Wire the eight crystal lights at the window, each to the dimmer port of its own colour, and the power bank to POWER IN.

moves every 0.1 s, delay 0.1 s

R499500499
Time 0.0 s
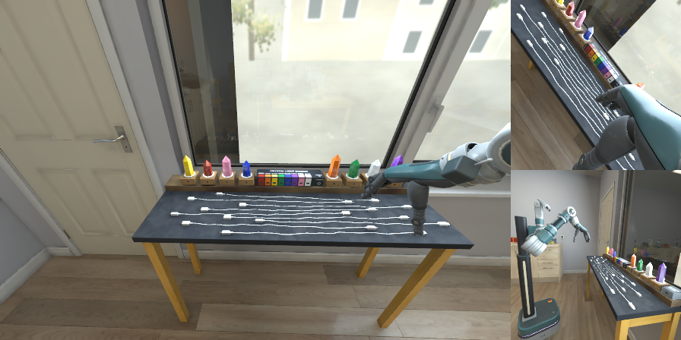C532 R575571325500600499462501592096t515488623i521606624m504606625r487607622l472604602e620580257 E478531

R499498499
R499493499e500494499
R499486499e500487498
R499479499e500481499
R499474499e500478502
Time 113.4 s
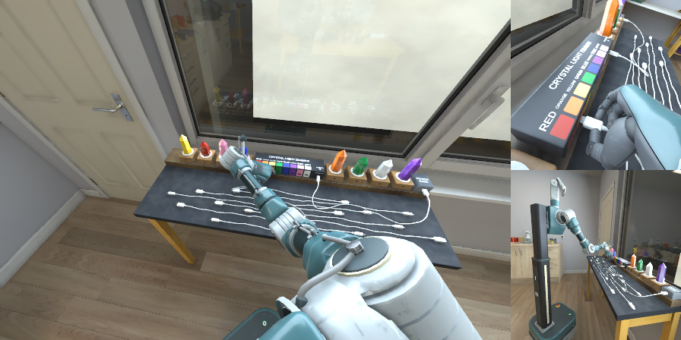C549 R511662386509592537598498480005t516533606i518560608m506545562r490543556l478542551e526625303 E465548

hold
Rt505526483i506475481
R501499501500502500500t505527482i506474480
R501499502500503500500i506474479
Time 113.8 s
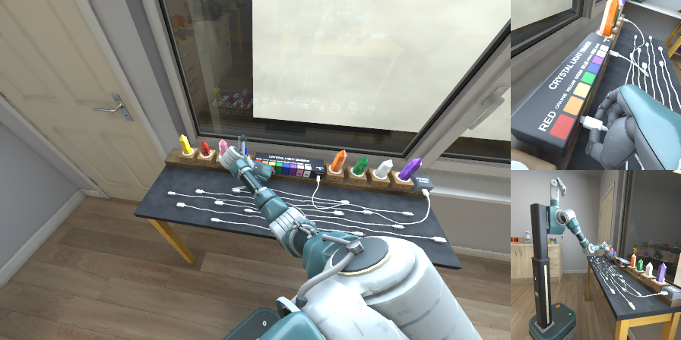C549 R511662386509592537598498479005t516533607i518560608m506545562r490543556l478542551e526625304 E465548

R501499503500504500500t505527481
R501499504500504500500
R501499505501504500500
R501499506501504500500
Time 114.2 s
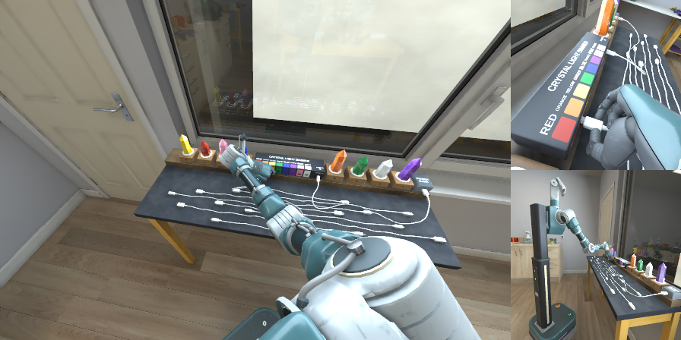C549 R511662387512592536596498473004t515533606i518561608m506545562r490543556l478542551e524623306 E465548

R502498506501504500500
R501498507500504500500
hold
R501499504
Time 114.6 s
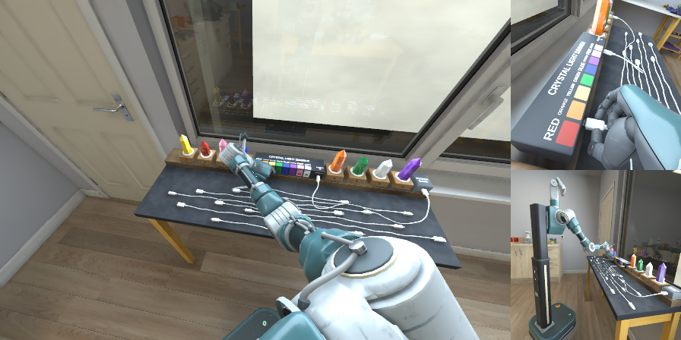C549 R511662388514593535595498469004t514534606i518561608m506545562r490543556l478542551e522621307 E465548

hold
hold
R500498500t506518490i504481488
R500498499t502505498i501495498
R500498498t500499500i500501500
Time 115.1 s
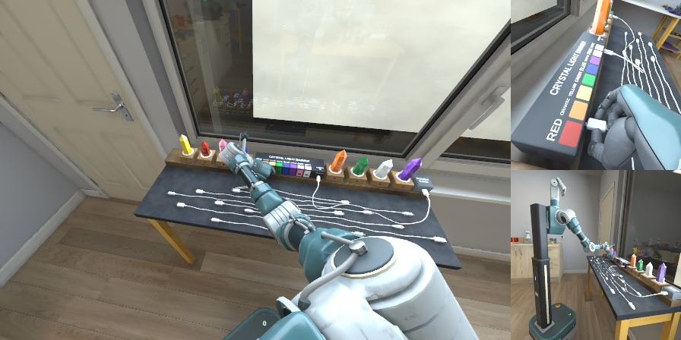C549 R511662388513592536595498469004t514534606i518561609m506545562r490543556l478542551e522622307 E465548

R499499496t500498500i500502500
R498500492502498500500t500497500i500503500
R497501487503495501500t500497500i500503500e512510489
R497501484504492501500t501496500i500504499m500499503r500499502l500499501
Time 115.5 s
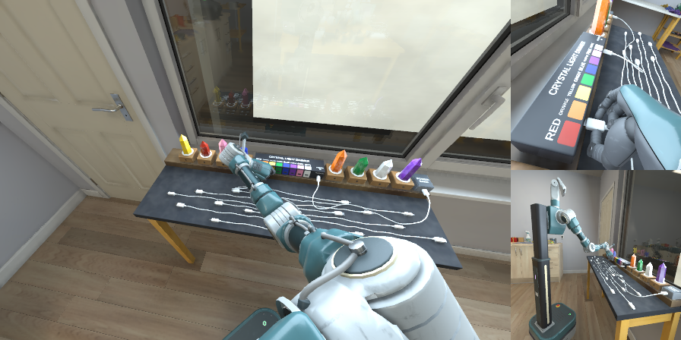C549 R511662385512592538596499472009t514531606i518564609m506545562r490543556l478542551e524624303 E465548

R497500485504491502500t502497500m500499507r500500504l501497503
R498501489503493501500t502498500i499501499m500498507r500499503l501498505
R499500495t502500500m500500506r500498506l501499503
Rm500500505r500498505l501500502
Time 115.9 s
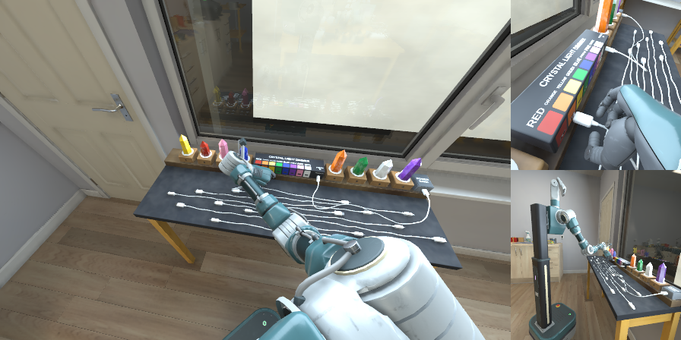C549 R510662382507590543598501481012t516528606i517567608m506543569r490542560l478539555e529628299 E465548

Rt501500500r500499505l500500502
Rt501500500l500500502
Rm500500501l500500502
hold
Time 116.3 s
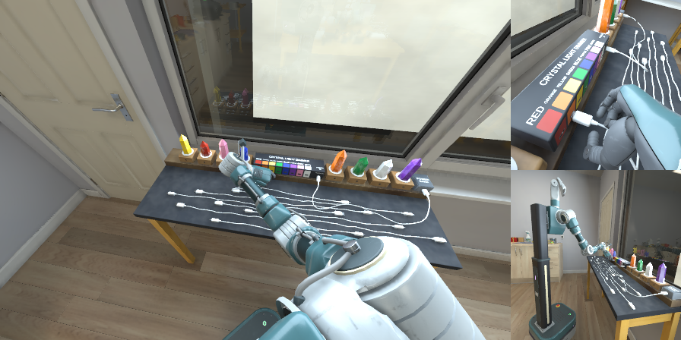C549 R510662382507590543598501481012t517528606i517566608m506543574r490540566l479539558e529628299 E465548

R501499500l500500502
hold
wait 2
R500501498t500503500i500497500
R500502498t500505500i500495500
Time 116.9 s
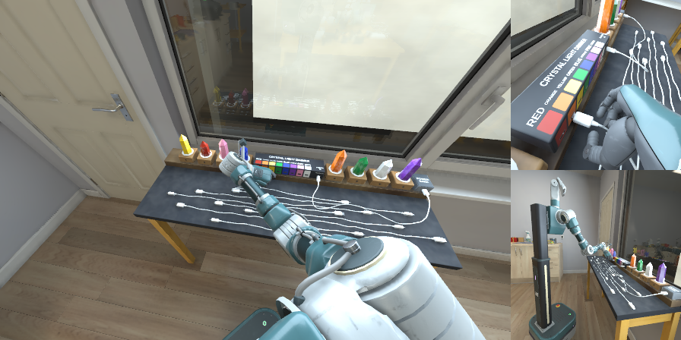C549 R510662382507590543598501481012t517528606i517566608m506543574r490540566l478539559e529628299 E465548

hold
R500500499i501495500
Ri501495500
Rt500501500
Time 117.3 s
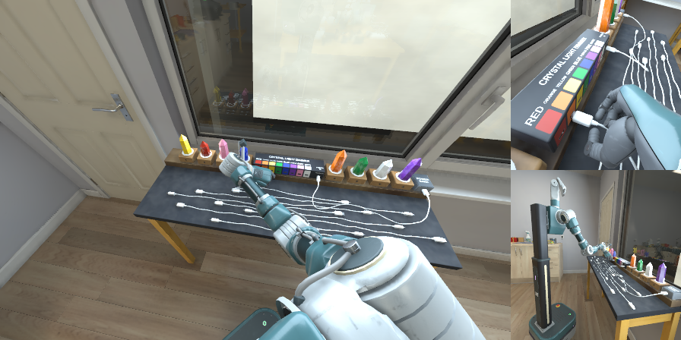C549 R510663382507590543598501481003t517533606i518560608m506543574r490540566l478539559e529628299 E465548

R500499500t500502500
R501499502t500503500
R501498503t500500499i500498499
R501498504t501505497i501493497m500500498r500500498l501500499
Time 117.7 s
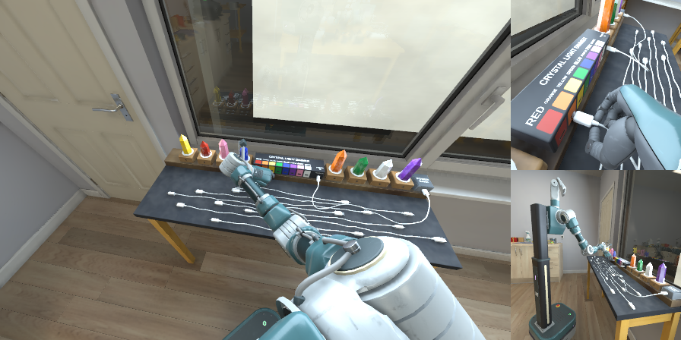C549 R510663383507590542598501481001t517535606i519558608m506543574r490540566l478539559e529628299 E465548

R501498506t501511494i502488493m500500497r500500497l501500497
R501498507t502514492i503485491m500500497
Ri503487493m500500497r500500497l501500497
Rt502513493m500500497r500500497
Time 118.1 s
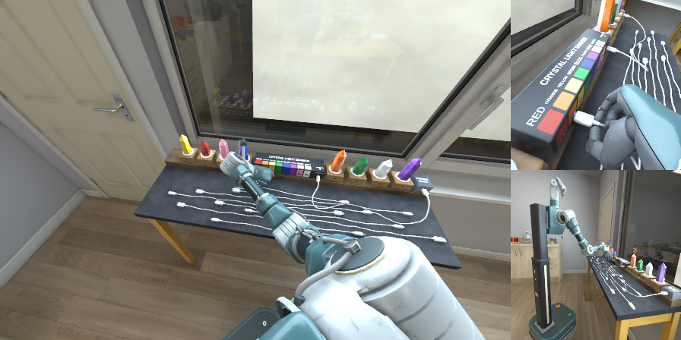C549 R510663384507590542598501481000t517535606i519556606m506543571r490540563l479539557e529627301 E465548

Ri502488495m500500497l500501498
Rt502511493i502489495m500500497r500500497l500500498
Rt502510494i502490496m500500497l500500498
R502497508t501508496i501492497m500500497r500501497l500501498
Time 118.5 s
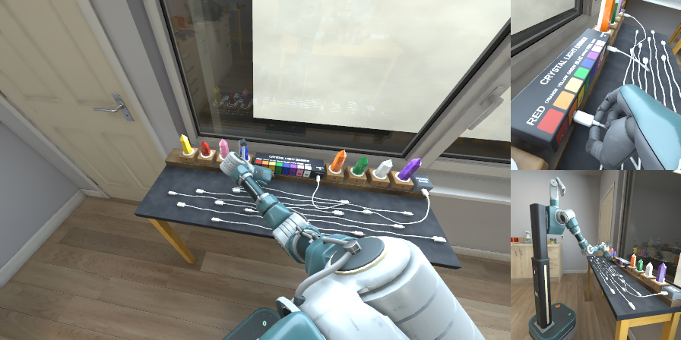C549 R510663384507590542598501481000t518535606i520555607m507543566r491540559l479539553e529627301 E465548

R503496509t500507496i500493497
R503496509t500506497i499494498m500501498r499501498l500501499
R503496509t500505498i499496499r499501499l500501499
R503496509t501504498m500502499
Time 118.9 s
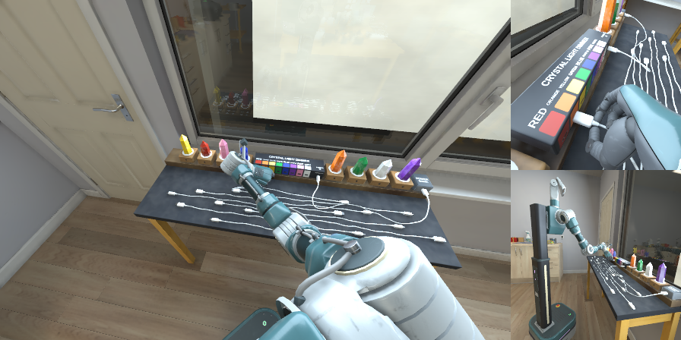C549 R511663385507590542598501481000t517534607i519554607m507544563r490541557l479541552e529627301 E465548

Ri500498500m500501501r500501500
Rt501503498m500500502r500501501l500500501
Rt501502499m500499503r500500503l500499502
Ri500499501m500499504l501499503
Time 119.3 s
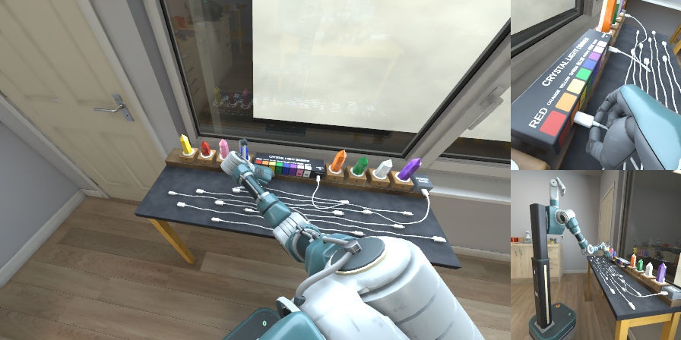C549 R511663385507591542598501481000t517534607i519554606m507544565r490542558l478541552e529627302 E465548

R503496508m500500502l501500502
R502496505i500500501m500500502r500500502l500500502
R501496502t501501499i500503501m500499504r500499505
R500497499i499504501m500498505l500500502
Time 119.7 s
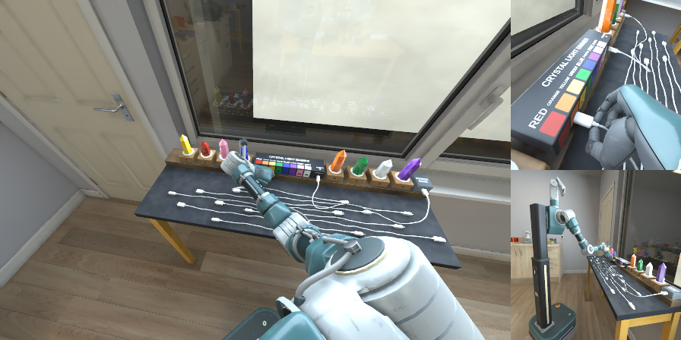C549 R511663384507590542598501481000t517534607i519555607m507543569r490541562l478540555e529627301 E465548

R500497497i499504501r500499504
R500492495i500504501m500500502r500500502l500500502
R500487494t500501500i500503501m500501502
R500484494i500501500r500500501l500500502
